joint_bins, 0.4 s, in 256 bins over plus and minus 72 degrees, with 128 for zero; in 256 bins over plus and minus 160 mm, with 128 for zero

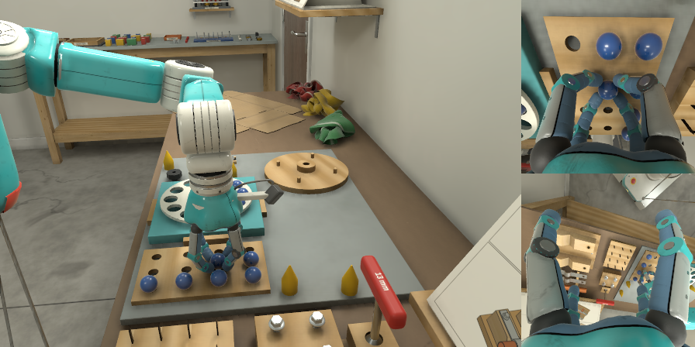R joints 116 50 -76 95 121 -97 -17, 405 -110 321, 0 0 -100, 0 100 0, 126, tips 0 -73 123, 72 0 123, 0 72 123, -72 0 123. L joints 61 51 -55 100 -104 95 42, 469 233 35, 0 0 -100, 97 -26 0, 22, tips 0 17 123, 18 0 123, 0 -18 123, -19 0 122. Torso joints 439. Base. Camera 732 -188 425, -37 82 -45, 92 40 -2

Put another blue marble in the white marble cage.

128 128 128 128 128 128 128 255 128 128 128 128 128 128 128 128 128 128 128 128 133 132 132 132 135 134 126 14 128 128 128 128 128 128 128 129 128 128 128 128 128 128 128 128
